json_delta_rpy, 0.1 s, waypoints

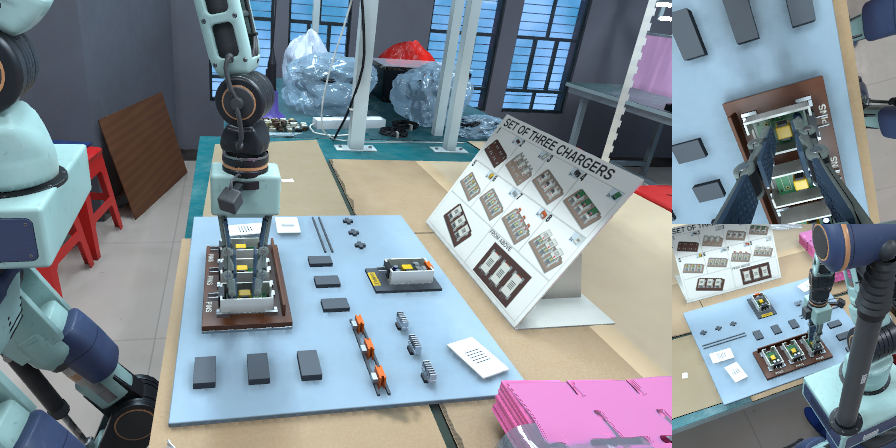R 341 -22 68, 0 0 -100, -100 4 0, 23. Base. Camera 290 -722 489, 24 88 -41, 97 -23 8

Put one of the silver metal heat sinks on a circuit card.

{"arm": {"position": {"x": 3.7, "y": -6.0, "z": 10.0}, "grip": 0.15}, "base": {"forward": 0.2, "left": 0.5, "turn_left": 0.0}}
